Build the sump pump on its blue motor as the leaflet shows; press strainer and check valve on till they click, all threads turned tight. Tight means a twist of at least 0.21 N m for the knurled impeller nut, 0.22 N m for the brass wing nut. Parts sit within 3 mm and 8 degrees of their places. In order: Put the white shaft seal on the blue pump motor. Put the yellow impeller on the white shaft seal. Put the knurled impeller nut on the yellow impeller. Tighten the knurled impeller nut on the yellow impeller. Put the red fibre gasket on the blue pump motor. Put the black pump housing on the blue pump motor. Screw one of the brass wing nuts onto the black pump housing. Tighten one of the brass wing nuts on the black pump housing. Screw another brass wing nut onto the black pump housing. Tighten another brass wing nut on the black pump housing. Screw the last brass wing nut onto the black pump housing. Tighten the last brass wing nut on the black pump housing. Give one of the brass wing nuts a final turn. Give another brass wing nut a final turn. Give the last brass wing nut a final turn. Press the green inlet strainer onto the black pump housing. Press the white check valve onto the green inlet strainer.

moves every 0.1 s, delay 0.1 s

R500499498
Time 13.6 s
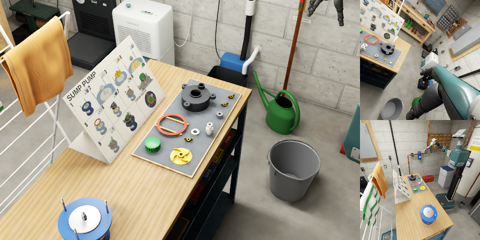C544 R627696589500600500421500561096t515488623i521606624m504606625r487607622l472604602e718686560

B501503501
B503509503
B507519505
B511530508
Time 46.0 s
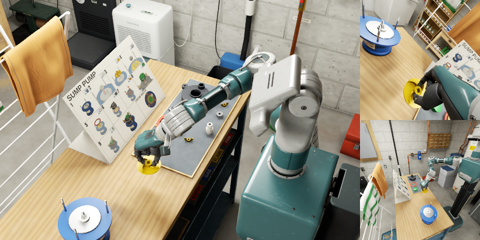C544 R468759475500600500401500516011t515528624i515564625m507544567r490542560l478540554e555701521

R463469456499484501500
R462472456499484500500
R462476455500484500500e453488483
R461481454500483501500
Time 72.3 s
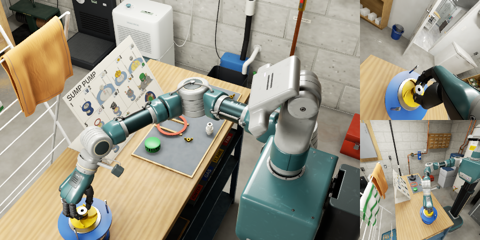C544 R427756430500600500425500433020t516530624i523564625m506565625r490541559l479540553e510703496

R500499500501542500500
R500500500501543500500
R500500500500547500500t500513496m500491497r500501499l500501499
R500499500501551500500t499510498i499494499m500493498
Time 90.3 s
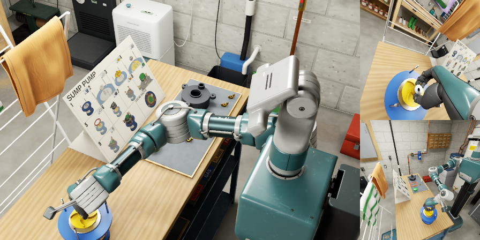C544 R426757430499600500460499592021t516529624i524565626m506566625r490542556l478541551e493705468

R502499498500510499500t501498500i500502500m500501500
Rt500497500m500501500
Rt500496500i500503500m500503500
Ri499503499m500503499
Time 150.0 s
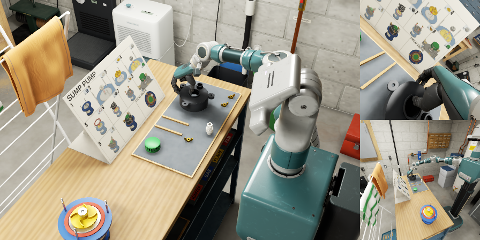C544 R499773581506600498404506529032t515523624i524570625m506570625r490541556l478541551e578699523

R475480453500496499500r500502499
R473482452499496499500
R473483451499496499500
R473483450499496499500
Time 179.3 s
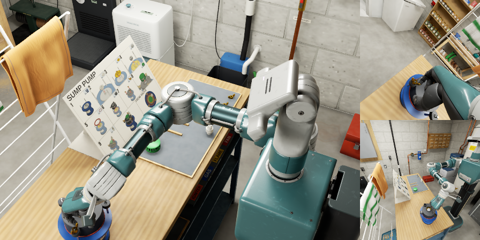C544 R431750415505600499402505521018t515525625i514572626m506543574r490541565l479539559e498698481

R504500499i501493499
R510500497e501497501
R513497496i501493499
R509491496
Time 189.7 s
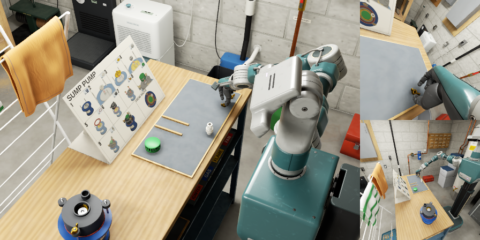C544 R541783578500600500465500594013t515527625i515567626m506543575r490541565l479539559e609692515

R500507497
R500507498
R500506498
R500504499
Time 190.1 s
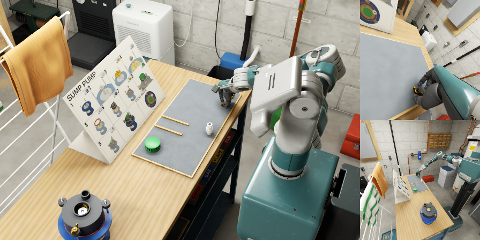C544 R541786578500600500464500593013t515527625i515567626m506543575r490541565l479539559e608692516

hold
R501500499
hold
Rt500505500i500494500
hold
Rt500505500i500493500
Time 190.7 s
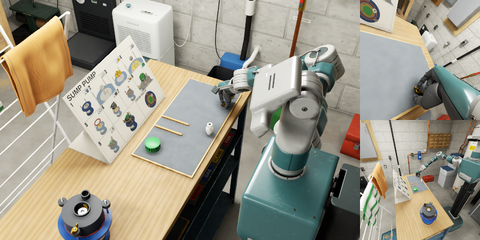C544 R541787578500600500464500593012t515528625i515566626m506543575r490541565l479539559e608693516

Ri500497500
Rt500505499i501493498m500500499l500500499
Rt501508498i502489497m500500497r500500497l500500497
Rl501500497
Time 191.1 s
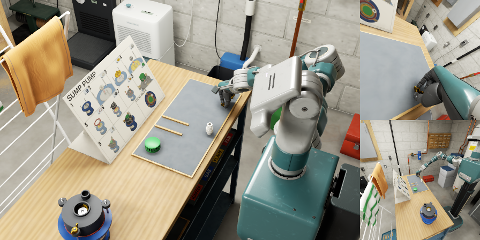C544 R541787578500600500464500593003t515533624i516560626m506543574r490541565l479539559e608693516

Rt501508498i501493498m500500497r500500497
Rm500500497r500500497l501501498
Rm500500497l500500498
R500499498m500500497r500500497l500500498
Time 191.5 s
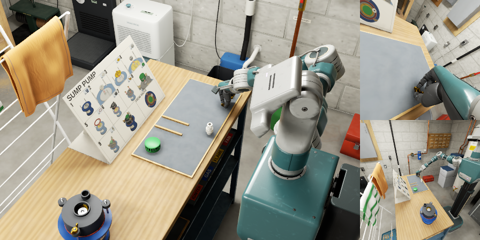C544 R541787578500600500464500593002t515533624i516559626m506544570r490541561l479539555e608693516

Rt501505498i501495498m500500497r500501498l500501498
R498496496i500496499l500501499
R496492494r500501500l500501500
R489487486t500505499m500500501l500500501
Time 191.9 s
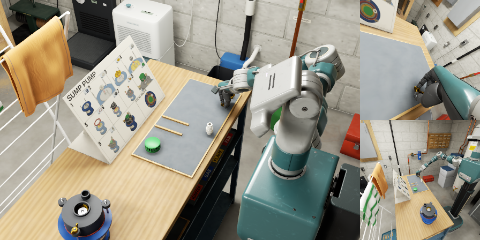C544 R540786577500600500464500593003t516534624i516559626m506544567r490541559l479540554e608692516

R481485478t500504499r500500501
R470483467
R463482460
R458483455500499500500
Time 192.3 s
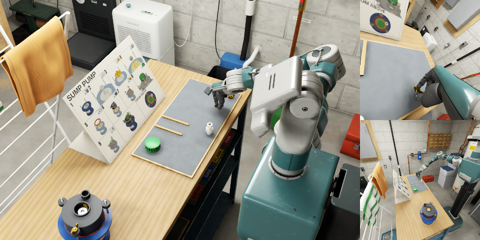C544 R530779566500600501464499593003t515534624i516559626m506544568r490541560l478540554e608692516

R457484453
R457484453
R456484452t500505499i501494498
R456484452t500506499i501493498m500500499
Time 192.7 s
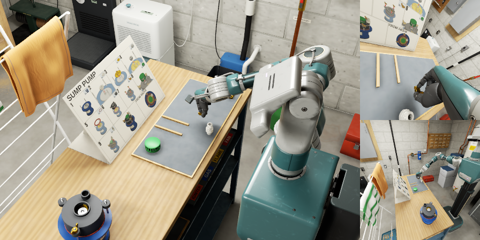C544 R513773548500600501463499593003t515534624i516559626m506544568r490541560l478540554e600695519

R456484452t500507498i501492497r500501499l500501499e465510510
R457484453t500508498m500501498r499501498e460509509
R456484453i501493498m500501498l500501498e455509508
R457485452t501505499i501495499r500500499l501500499e452509506
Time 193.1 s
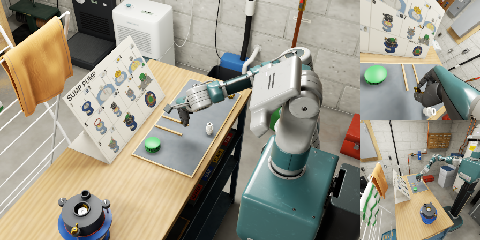C544 R498768531500600501463499593003t515534624i516558625m507544566r490542559l478541553e589698522

R457485452500499500500i501496499m500500501r500500501l501499501e448509503
R457484452m500499502r500499501e446507500
R456484452r500499501e445507497
R457484452r500500501l500500501e441504492
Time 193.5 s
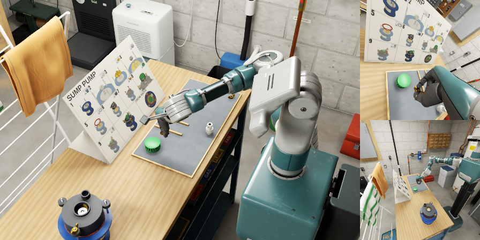C544 R481762513500600501462499593003t515534624i516559626m507544567r490542559l479540554e568702523

R457484452
R457484452
R457484452
R458484452e445500476
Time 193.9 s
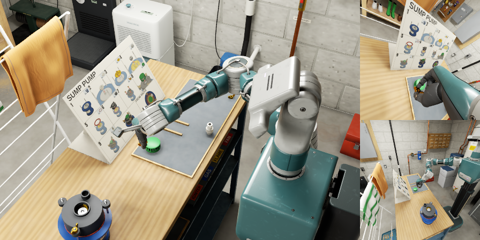C544 R461755492500600501462499593003t515534624i516559626m507544567r490542560l478540555e538704516

R458484452500499501500e446495472
R457484452
R457484452
R458485452
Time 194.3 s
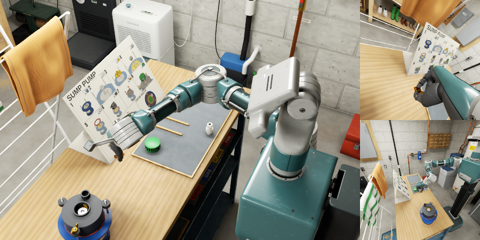C544 R444749473499600501462499592003t515534624i516559626m507544567r490542560l478540555e517702503

R458486452e455492456
R458489452e458481454
R457490452e461479450
R458495453500499501500e466488447
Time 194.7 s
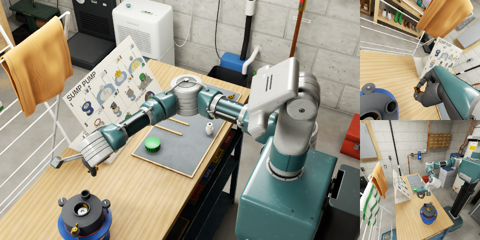C544 R429745457500600501462499592003t515534624i516559626m507544567r490542560l478540555e504699489

R461499456
R468503463
R476507471t501506498i500494498
R485507482t501507498i500493498m500500499r500500499l500500499
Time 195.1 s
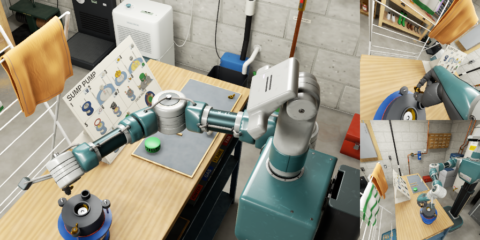C544 R413745439500600500461499592003t515534624i516559626m507544567r490542560l478540555e491696465

R493506492i501494498
R498503498t501505499i501496499
Rm500500501l501500500
Rr500500501
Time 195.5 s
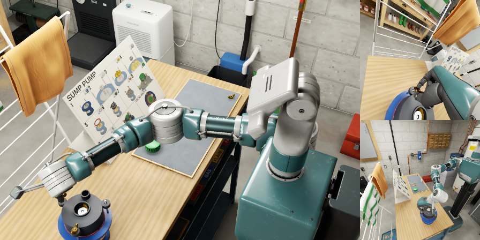C544 R411747437499600500461499592003t516534624i516559626m507544567r490542559l478540554e490697461

Ri500495499l501500501
hold
hold
hold
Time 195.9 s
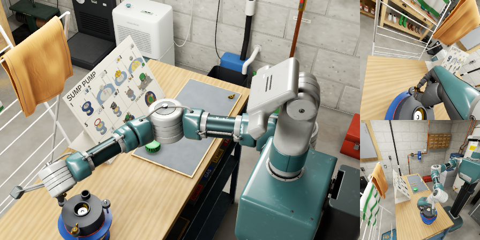C544 R411747437499600500461499592002t516534624i516560626m507544568r490542560l479540555e490697461

R501500499
Rt500504499m500500501
Rt500503499i501496499r500499501l500500501
R501500500501500499500m500500502
Rt500502499r500499502l500499501
R500501500i500497499m500500502l500499501
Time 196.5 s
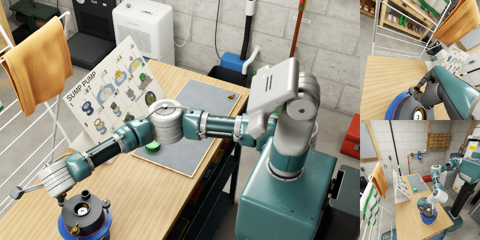C544 R411747437500600501461499592003t516534624i516559626m507544569r490541561l479540556e490697461

R500501501502500500500t500505499i500495499
R500502501m500500499r500501499
R500503500502500500500l501501499
R500504500i501495498
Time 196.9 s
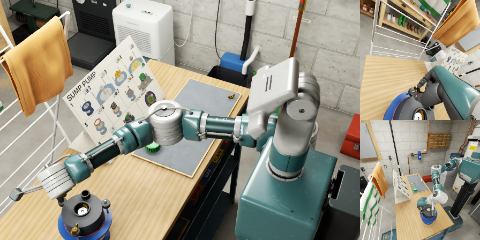C544 R410748438500600503461497592003t516534624i515559626m507544570r490541562l478539556e490697460

R501505500501500500500r500500499
R501505500t500504499
R501505499i501496499
R501504499t500505499
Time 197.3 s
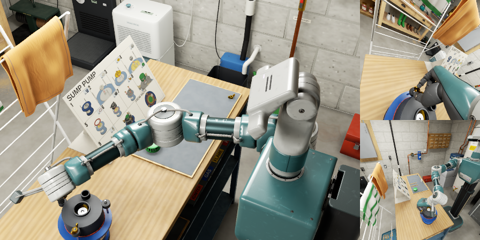C544 R410750438500600504461496592003t516533625i516559626m507544569r490541561l479540555e489698459

R501503499i500495499
R501502500m500500499
hold
hold
Rt500504499i501496499
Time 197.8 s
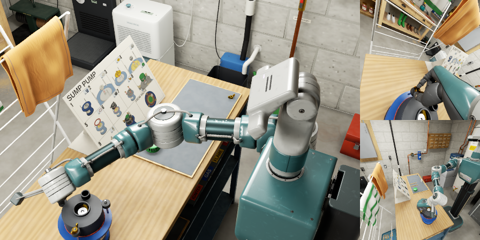C544 R410751438500600504461496592003t516533625i516559626m507544569r490541562l479540556e489699459

Rt500503499m500500501
Ri501497499r500500501l500500501
Ri500497499m500500502
Rt500502499r500500502
Rt500501500i500499500r500500501
R502500499499500500500t500501500i501500500m500500499r500500499l500500499
R503499498498500499500t500499500i500501500
R503498497496500499500t500498500i500501500
R503497495495500499500t500497500i500502500
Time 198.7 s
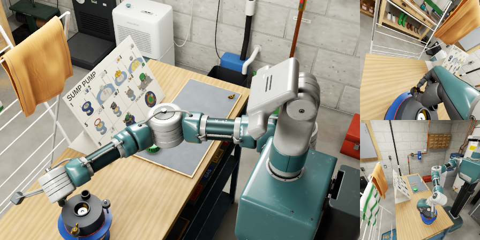C544 R410751438501600502461498592005t515533625i516561626m507544569r490541561l478540555e490699459

R503496494494500500500t500497500i500502499
R506496495496500500500t500493500i499507499m500500502r500500502l500500502
R511496498498500500500t500495500i499505498l501499502e503498510
R514497498i499502498r500499503l501499503e503496511
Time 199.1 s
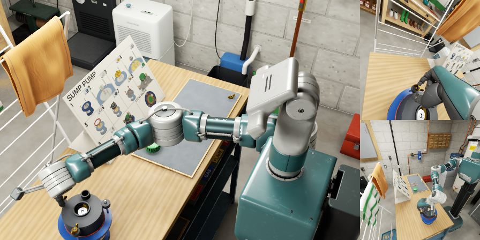C544 R412750436501600496461504592015t515527625i515570626m507544570r490541562l478540556e490699462

R512498496m499500502r500500502e502500506
R509500492i500498500m499500502r500500502l500500502e500502500
R508501487m500500502
R506497486i500495501m500500502
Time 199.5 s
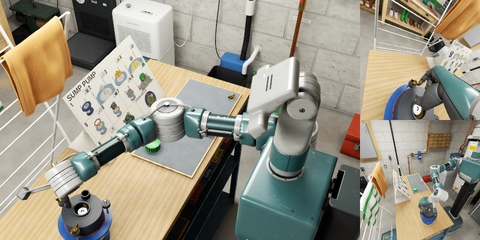C544 R416750434501600496461505592018t515525625i515573625m506544573r490541565l479539559e491699464

R503490490i501493500
R492487495i501492500e496483490
R475491498i501492499e492484474
R470500500e492491469
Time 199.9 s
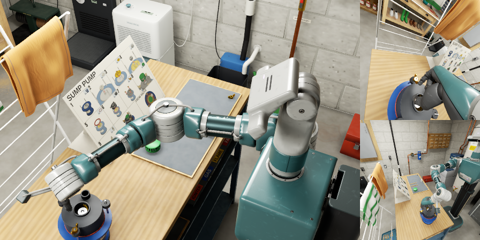C544 R415747431502600496461505592016t515525625i515568626m506543574r490541565l479539559e489695459

R481510500i500500499e495503478
R496513504i500503500
R504507510
R510502513
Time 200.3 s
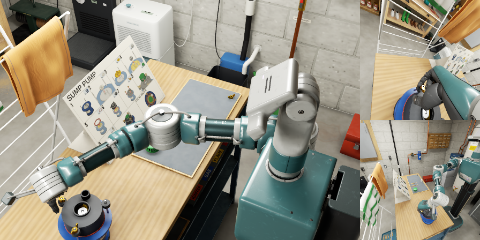C544 R408749431502600496461505592015t515525625i516566625m506544574r490541565l479539559e488695454

R516500511
R519499505i499501500
R520500499
R517500491i498499500
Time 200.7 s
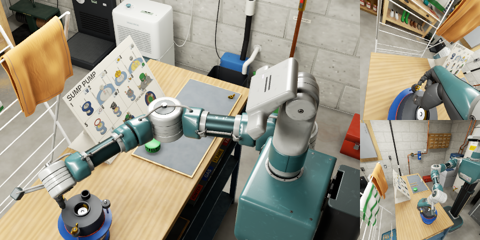C544 R413750436501600496461504592016t515525625i516570626m506544574r490541565l479539559e491696464

R513500486
R507496485r500499501
R503491490i500494499
R491488495i501493499
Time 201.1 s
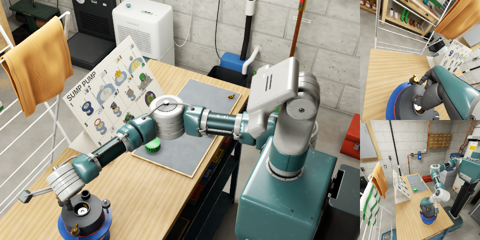C544 R417749432501600496461505592018t515525625i514572626m506544574r491540566l479539559e491696463

R474491499
R470500500
R482510500i500501500
R497513503
